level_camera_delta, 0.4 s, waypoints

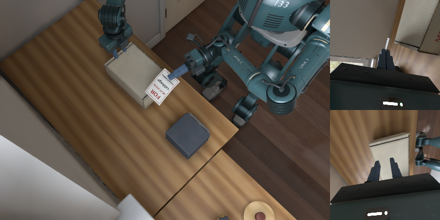R -161 1072 634, 0 100 -1, 70 0 71, 28. L 27 1087 541, -84 20 -51, 15 98 14, 0. Base. Camera 1239, 0 93 36, 100 0 0

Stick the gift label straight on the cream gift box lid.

R500501500 L395501585500499500499 B500500500
